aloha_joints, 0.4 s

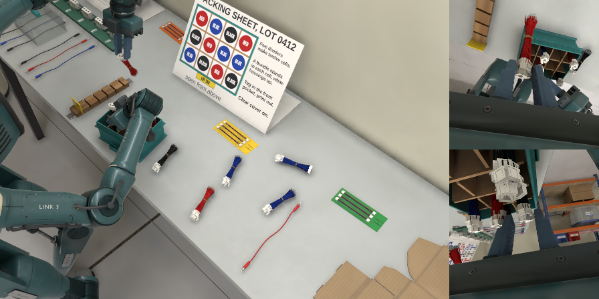R joints 52 -4 -63 71 -94 83 112, 356 181 119, -46 54 -71, -76 -65 0, 29. L joints 67 64 -55 100 97 -108 -102, 412 326 231, -19 -17 -97, 66 -75 0, 24. Torso joints 414. Base. Camera 432 -788 1132, 16 60 -78, 97 -25 0
[1.162, 1.109, -0.967, 1.746, 1.685, -1.889, -1.788, 0.22, 0.911, -0.078, -1.104, 1.237, -1.643, 1.446, 1.953, 0.26, 0.414, 0.000, 0.000, 0.000]

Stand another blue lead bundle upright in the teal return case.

[1.250, 1.010, -1.080, 1.782, 1.706, -1.840, -1.645, 0.13, 0.960, -0.002, -1.072, 1.342, -1.659, 1.451, 1.967, 0.54, 0.414, 0.000, 0.000, 0.000]
